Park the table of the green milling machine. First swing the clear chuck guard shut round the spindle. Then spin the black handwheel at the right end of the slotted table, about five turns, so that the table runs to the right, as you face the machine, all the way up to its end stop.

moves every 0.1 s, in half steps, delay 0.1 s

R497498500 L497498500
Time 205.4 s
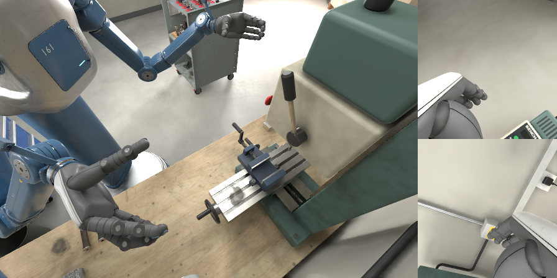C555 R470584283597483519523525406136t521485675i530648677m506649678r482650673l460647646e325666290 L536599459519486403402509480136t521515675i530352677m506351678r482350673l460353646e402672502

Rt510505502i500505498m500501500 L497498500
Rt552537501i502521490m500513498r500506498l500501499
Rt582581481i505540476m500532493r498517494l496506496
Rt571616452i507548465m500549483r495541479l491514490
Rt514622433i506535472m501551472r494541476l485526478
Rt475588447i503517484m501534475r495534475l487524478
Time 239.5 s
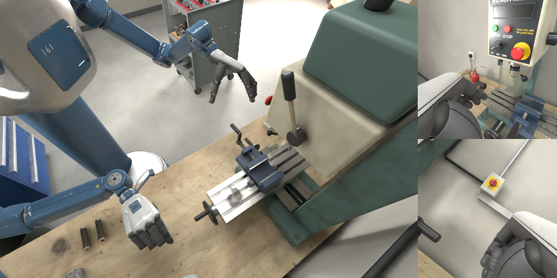C555 R463681271550566444545425451000t529563614i524573673m509562606r486557594l469555584e312656278 L523637397503582442400507505136t521516675i530351677m506351678r482350673l460353646e431653506

Rt500500504i494509502m500500501
Rt499498525i493520504m499500517r500499508l500499503
Rt496474554i494548505m497521550r499500536l501497524
Rt493434557i497560500m496565567r497537571l497518558
Rt494430535i502554496m496581551r494585568l492566564
Rt496448507i501531494m498564520r497588539l491587537
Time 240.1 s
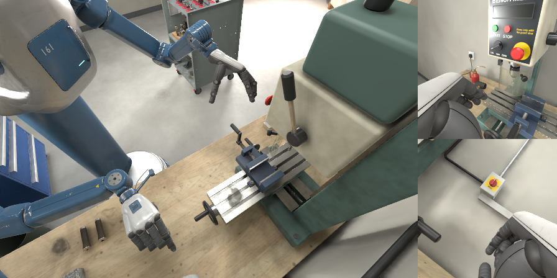C555 R463681271550566444545425451041t525538668i519619679m506583657r485559634l469552613e312656279 L522637397503582442400507505136t521516675i530351677m506351678r482350673l460353646e431653506

Rt499478497i501510497m502529502r500556507l494568505
Rt499491498i501502499m502511499r501520498l499532492
Ri500502499l500513494
Ri501502499m501503500r500503499
Ri500502499
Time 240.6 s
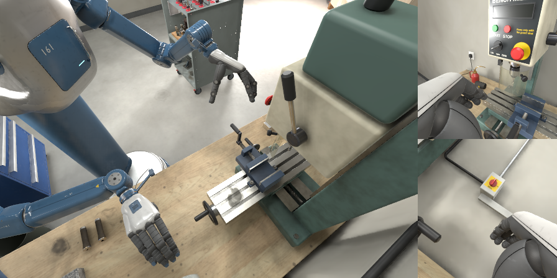C555 R463681271550566444545425451136t521484675i523649673m505649678r482649673l460644648e312656278 L522637397503582442400507505136t521516675i530351677m506351678r482350673l460353646e431653507

Ri499500500
Ri499503499
Ri499500500
Ri500502499
Ri499499500
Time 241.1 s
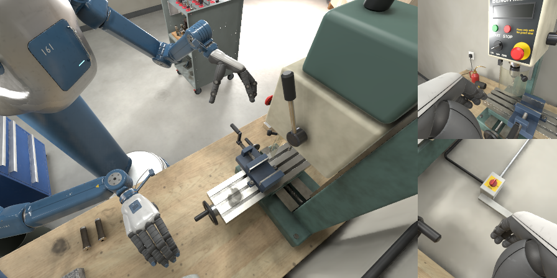C555 R463681271550566444545425451136t521484675i523651672m505650678r482650672l460647646e312656279 L522637397503582442400507505136t521516675i530351677m506351678r482350673l460353646e431653507

Ri500502499
Ri499500500
Ri499503499
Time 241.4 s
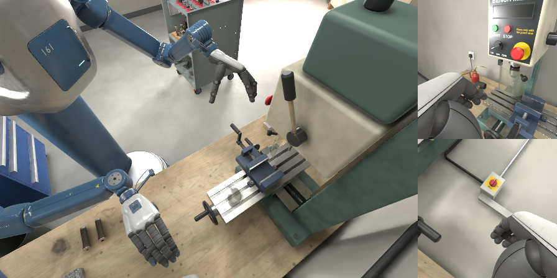C555 R463681271550566444545425451136t521484675i523651672m505650678r482650672l460647646e312656279 L522637397503582442400507505136t521516675i530351677m506351678r482350673l460353646e431653507

Ri499500500
Ri500502500
Ri499499501
Ri500501500
Ri500498500
Ri500499500
hold
Ri499502499
Ri499499500
Ri499501500
Ri499499500
Ri499502499
Ri500499500
Ri500502500
Ri499499500
Ri499501500
Ri499499500
Ri500502500
Ri500499500
Ri500501500
Ri499498500
Ri499501500
Ri499499500
Ri500501500
Ri500498500
Ri500501500
Ri499499500
Ri499501499
Ri499499500
Ri499501500
Ri499500500
Ri500501500
Ri500499500
Ri500501500
Ri499499500
Ri499501500
Ri499499500
Ri500501500
Ri500499500
Ri500501500
Ri499499500
Ri499501500
Ri499499500
Ri500500499
hold
Ri499501500
Ri499500500
Ri499503499
Ri499499500
Ri499502500
Ri499499501
Ri500501500
Ri500498500
hold
hold
Ri499502499
Ri499500500
Ri499502499
Ri499500500
Ri499502500
Ri499499500
Ri500501500
Ri500499500
Ri500502500
Ri499499500
Ri499501500
Ri500498500
Ri500501500
Ri500499500
Ri499501500
Ri499499500
Ri499501500
Ri500499500
Ri500501500
Ri500499500
Ri499501500
Ri499499500
Ri499500500
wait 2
Ri500499500
Ri500500499
Ri500499500
Ri499502500
Ri499500500
Ri499501499
Ri500498500
Ri499501500
Ri499500500
Ri499502499
Ri500499500
Ri500502500
Ri499499500
Ri499501500
Ri499499500
Ri500501500
Ri500499500
Ri500501500
Ri499499500
Ri499501500
Ri499499500
Ri500501500
Ri500499500
Ri500501500
Ri499499500
Ri499501500
Ri499499500
Ri500500499
Ri500498500
Ri499501500
Ri499500500
Ri499502499
Ri500499500
Ri499502500
Ri499499500
Ri499501500
Ri500499500
Ri500501500
Ri500499500
Ri499501500
Ri499499500
Ri499501500
Ri500499500
Ri500501500
Ri500499500
Ri499501500
Ri499499500
Ri499500500
Ri500498500
Ri500501500
Ri499499500
Ri499501499
Ri499499500
Ri500501500
Ri499500500
Ri500501499
Ri499499500
Ri499502500
Ri499500500
Ri500501500
Ri500498500
Ri500501500
Ri499499500
Ri499502499
Ri499499500
Ri500501500
Ri499499500
Ri499501500
Ri499499500
Ri500501500
Ri500499500
Ri500501500
Ri499499500
Ri499501500
Ri499499500
Ri500501500
Ri500499500
Ri500501500
Ri499499500
Ri499501500
Ri499499500
Ri500501500
Ri500500499
Ri500499500
Ri499500500
Ri499500500
Ri499502499
Ri500499500
Ri500501500
Ri499499500
Ri499502499
Ri499499500
Ri499502500
Ri499499500
Ri500501500
Ri500499500
Ri500501500
Ri499499500
done
